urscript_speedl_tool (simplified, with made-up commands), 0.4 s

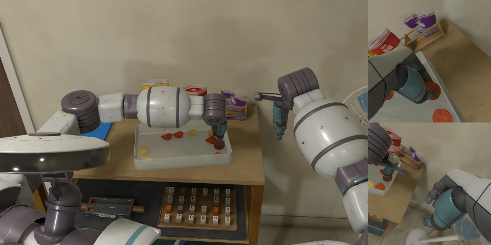R 272 719 964, 0 100 0, 18 0 98, 31, tips 22 32 153, 30 84 155, 6 83 154. L 100 921 1171, 0 100 -2, -4 -2 -100, 0, tips 22 -43 154, 24 -72 156, 9 -54 93. Camera 947, -2 58 82, 100 4 0

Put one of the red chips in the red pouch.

right: speedl(in_tool([0.000, 0.000, 0.000, 0.00, 0.00, 0.00]), a=5)
right: rq_move(189)
right: set_thumb([0.000, 0.000, 0.000])
right: set_index([0.000, 0.000, 0.000])
right: set_middle([0.000, 0.000, 0.000])
left: speedl(in_tool([-0.001, 0.010, -0.001, 0.00, 0.00, 0.00]), a=5)
left: rq_move(255)
left: set_thumb([0.000, -0.008, -0.002])
left: set_index([0.002, 0.012, -0.003])
left: set_middle([0.000, 0.000, 0.000])
